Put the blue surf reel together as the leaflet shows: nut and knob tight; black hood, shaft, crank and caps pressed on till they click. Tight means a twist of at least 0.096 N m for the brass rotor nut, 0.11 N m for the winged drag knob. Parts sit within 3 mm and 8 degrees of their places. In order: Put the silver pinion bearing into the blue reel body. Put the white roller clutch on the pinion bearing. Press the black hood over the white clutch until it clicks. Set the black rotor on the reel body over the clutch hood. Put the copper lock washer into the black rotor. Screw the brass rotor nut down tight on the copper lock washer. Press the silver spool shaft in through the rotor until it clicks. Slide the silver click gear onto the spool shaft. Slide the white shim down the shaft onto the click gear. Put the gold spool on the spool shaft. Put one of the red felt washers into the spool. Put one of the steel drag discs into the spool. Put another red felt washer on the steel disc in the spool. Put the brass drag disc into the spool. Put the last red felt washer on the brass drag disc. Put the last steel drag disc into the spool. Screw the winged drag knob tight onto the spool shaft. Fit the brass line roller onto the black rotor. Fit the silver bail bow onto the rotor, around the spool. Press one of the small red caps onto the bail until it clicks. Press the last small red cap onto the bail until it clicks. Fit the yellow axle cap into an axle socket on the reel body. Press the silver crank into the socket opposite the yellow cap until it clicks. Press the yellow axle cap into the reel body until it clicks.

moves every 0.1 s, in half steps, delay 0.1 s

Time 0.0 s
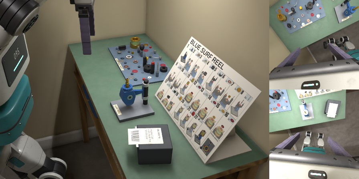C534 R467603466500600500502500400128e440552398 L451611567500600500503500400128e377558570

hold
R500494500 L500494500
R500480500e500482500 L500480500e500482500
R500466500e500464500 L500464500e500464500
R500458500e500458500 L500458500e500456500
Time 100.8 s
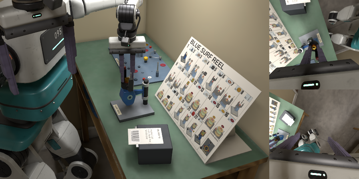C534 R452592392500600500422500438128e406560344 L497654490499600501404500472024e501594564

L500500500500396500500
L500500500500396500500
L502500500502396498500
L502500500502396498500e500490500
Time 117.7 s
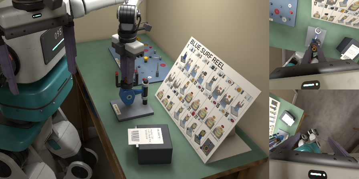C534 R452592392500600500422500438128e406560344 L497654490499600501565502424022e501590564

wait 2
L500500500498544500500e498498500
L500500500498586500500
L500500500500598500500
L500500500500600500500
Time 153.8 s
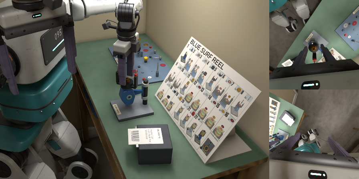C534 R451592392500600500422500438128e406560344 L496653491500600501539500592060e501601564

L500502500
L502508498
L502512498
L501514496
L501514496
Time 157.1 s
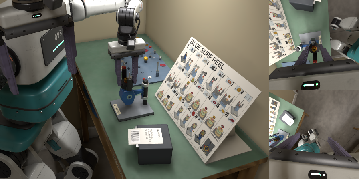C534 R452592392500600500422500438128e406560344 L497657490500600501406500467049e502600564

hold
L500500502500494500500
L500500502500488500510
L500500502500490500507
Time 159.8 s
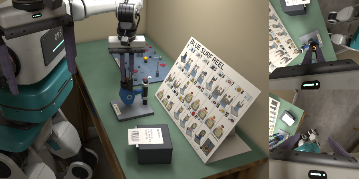C534 R452592392500600500422500438128e406560344 L497653490500600501400500492017e502599563

L500500502500542500500
L500500502500586500500e500498498
L500500502500598502500
L500500502500598502500
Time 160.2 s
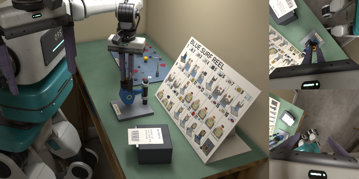C534 R451591392500600500422500438128e406560344 L497653490500600501406500533017e502599563

L500500502500598500500
L502500502500600500500
L502500502500600502500
L502500502500598502500e500498500
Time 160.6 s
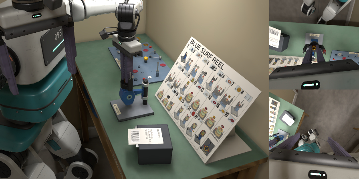C534 R451592392500600500422500438128e406560344 L497653490500600500464499593017e502602563

L502500502500598500500
L502500502500598500500e499484504
L502500502500598500500
L502500502500600500500
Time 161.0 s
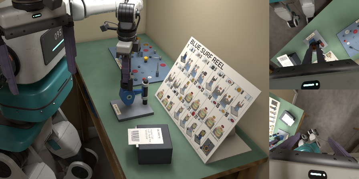C534 R451592392500600500422500438128e406560344 L497653490500600501529499596017e502600563

L502500502500600500500e500500500
L504500499500598500500
L504500499500598502500
L504500499500592502510
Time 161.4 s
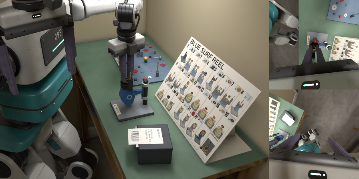C534 R451591392500600500422500438128e406560344 L497653490500600501592500540017e502601563

L502500500500556500507
L502500500500518500500
hold
hold
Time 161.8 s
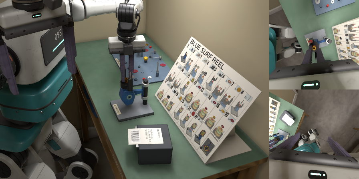C534 R452592392500600500422500438128e406560344 L497653490500600501599500515024e502601563

hold
L500500500500494500500
L500500500500458500500
L500500500500420500500e499490504
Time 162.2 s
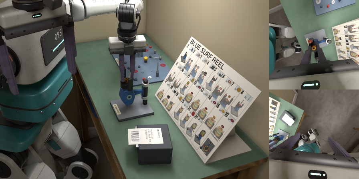C534 R452592392500600500422500438128e406560344 L497653490500600501596500529024e502601563

L500500500500404498500
L500500500500402498500
L500500500500402500500
L500500500500402500500
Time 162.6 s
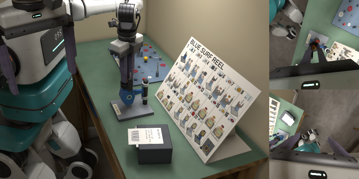C534 R452592392500600500422500438128e406560344 L497653490499600501550500587024e502600563

L500500500500402498500e500492502
L498500500500402498500
L498500500502402500500
L500500500502402500500e500488502
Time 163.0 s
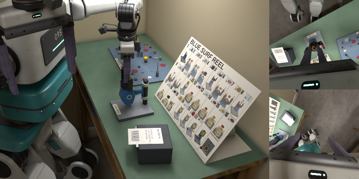C534 R451592392500600500422500438128e406560344 L497653490500600501477499597024e502599564

L502500500500402500500
L500500500500402500500
L500500500500402500500
L500500498500402498500
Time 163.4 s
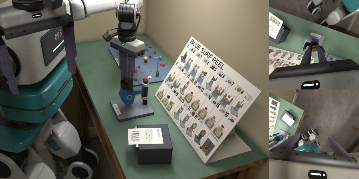C534 R452591392500600500422500438128e406560344 L497653490499600501421499562024e502597564

L500500500502402498500
L500500500500402500500e498488502
L500500500500402500500
L500500500500402500500
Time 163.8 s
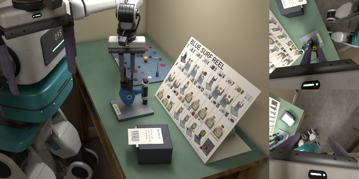C534 R452591392500600500422500438128e406560344 L497653490500600501402500481024e501595564

L500500500500402500500
L500500500500400500500
L500500500500402500500e498488500
L500500500500410500500
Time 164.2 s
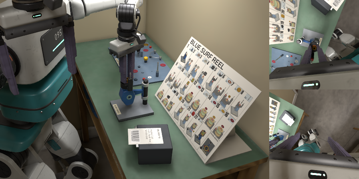C534 R452592392500600500422500438128e406560344 L497653490500600501435500424024e501594564

L500498500500444500500
L500500500500480500500
hold
L498500500500502500476
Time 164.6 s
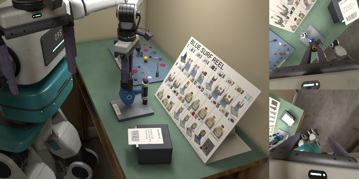C534 R452592392500600500422500438128e406560344 L497653490500600501465501406024e501593564

hold
L500500500
hold
hold
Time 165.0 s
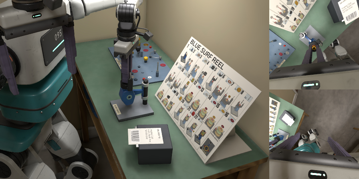C534 R451592392500600500422500438128e406560344 L497653490500600501464500407017e501593564

hold
L500500500500538500500
L500500500500576500500
L500500500500588500500
L502500500500588500500
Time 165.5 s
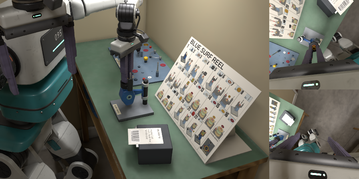C534 R452592392500600500422500438128e406560344 L497653490500600501426500433017e501594564

L502500500500588502500e500500502
L502500500500584502500
L502500500500564500500
L502500500500542500500
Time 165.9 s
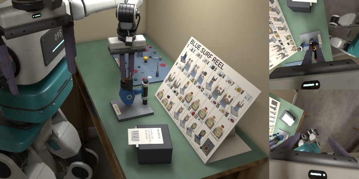C534 R451592392500600500422500438128e406560344 L497653490500600501401500486017e501595564

L502500500500530500500
L502500500500528500500
L502500500500528500500
L502500500500534500500
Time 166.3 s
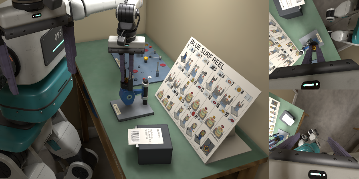C534 R451592392500600500422500438128e406560344 L497653490500600501400500510017e502596564

L502500500500556500500
L502500500500574502500
L502500500500566502500
L502500500500550500500
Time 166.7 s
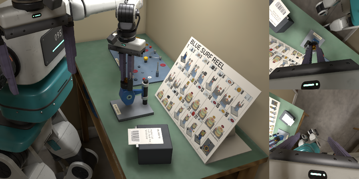C534 R451591392500600500422500438128e406560344 L497653490500600501416499554017e502597563

L502500500500544500500e500498500
L502500500498542500500
L502500500498540500500
L502500500500540500500
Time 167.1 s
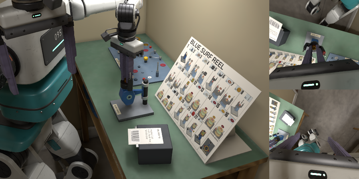C534 R451592392500600500422500438128e406560344 L497653490500600501438499579017e502597564

L502500500500530500500
L502500500500518500500
L502500500500514500500
L502500500500514500500
